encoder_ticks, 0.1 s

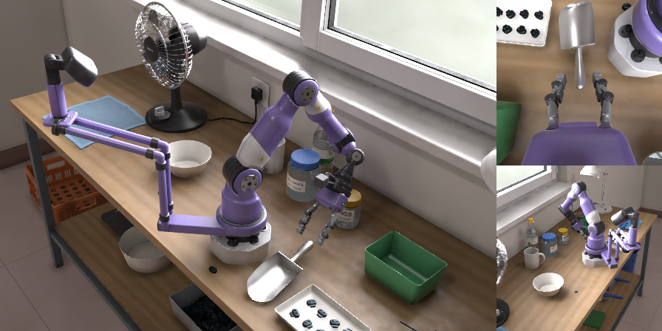R joints 61 29 120 45 67 -63, -16 -166 63, -55 44 -71, 59 80 4, 44. Camera -1056 -85 924, 84 6 -55, 8 -100 2
2745,2373,3419,2564,2815,1337,44

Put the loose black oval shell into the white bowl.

2752,2400,3428,2517,2787,1376,44
